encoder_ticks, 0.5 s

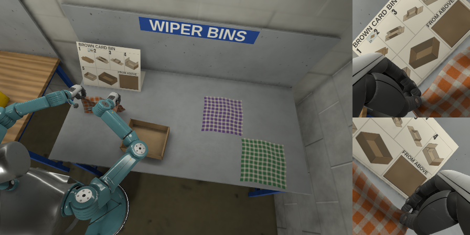R joints 72 25 -60 95 27 -83 56, 626 -112 964, 16 -1 -99, 99 -1 16, 0, tips 17 42 123, 22 56 124, 4 53 123. L joints 80 27 -73 94 33 -78 64, 626 105 965, 17 0 -99, -99 1 -16, 0, tips 15 -43 123, 20 -55 125, 4 -55 124. Torso joints 281. Base. Camera 110 -547 1978, 44 5 -90, 20 -98 5
2864,2328,1361,3126,2350,1103,2688,0,17,42,123,22,56,124,4,53,123,2963,2356,1223,3120,2424,1158,2771,0,15,-43,123,20,-55,125,4,-55,124,281,0,0,2048

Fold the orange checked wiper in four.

2862,2337,1365,3158,2352,1082,2696,0,18,57,117,20,45,120,4,51,122,2963,2366,1227,3148,2426,1140,2778,0,17,-57,116,20,-43,120,5,-51,122,281,0,0,2048
